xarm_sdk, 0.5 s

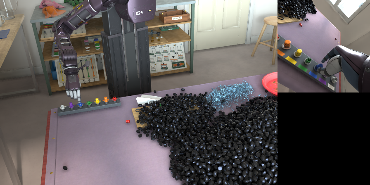R 245 -448 59, 4 2 -100, 93 -36 3, 9, tips 13 24 105, 13 54 105, 6 37 62, -8 34 55, -18 33 50. Base. Camera 1402 -781 733, -76 42 -49, 52 85 -7
arm.set_servo_cartesian([244.7, -448.3, 59.4, 178.4, -1.8, 69.2])
arm.set_gripper_position(98)
arm.move_thumb(12.6, 23.7, 104.7)
arm.move_index(12.6, 54.3, 105.1)
arm.move_middle(5.5, 36.8, 61.9)
arm.move_ring(-8.5, 33.8, 55.5)
arm.move_little(-17.7, 32.7, 49.7)
base.move(0.0, 0.0, 0.0)

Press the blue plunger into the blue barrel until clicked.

arm.set_servo_cartesian([229.4, -444.8, 74.5, 179.7, -0.3, 68.6])
arm.set_gripper_position(103)
arm.move_thumb(12.8, 23.7, 104.8)
arm.move_index(12.2, 54.0, 105.0)
arm.move_middle(5.5, 36.8, 62.0)
arm.move_ring(-8.5, 33.8, 55.6)
arm.move_little(-18.3, 32.8, 49.2)
base.move(0.2, 0.0, 0.0)
